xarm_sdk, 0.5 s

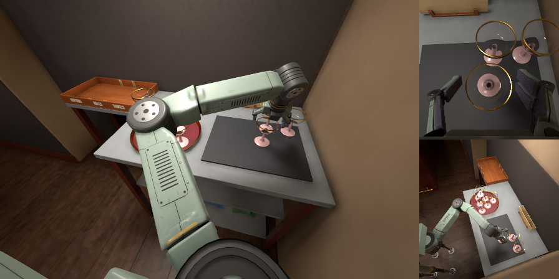R 796 -34 129, 51 2 -86, 5 -100 0, 102. Camera 234 27 507, 68 24 -69, 33 -94 0
arm.set_servo_cartesian([796.4, -34.1, 128.8, 180.0, -30.4, 2.8])
arm.set_gripper_position(720)

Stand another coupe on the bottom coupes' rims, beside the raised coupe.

arm.set_servo_cartesian([796.0, -33.6, 105.8, 179.9, -30.4, 2.8])
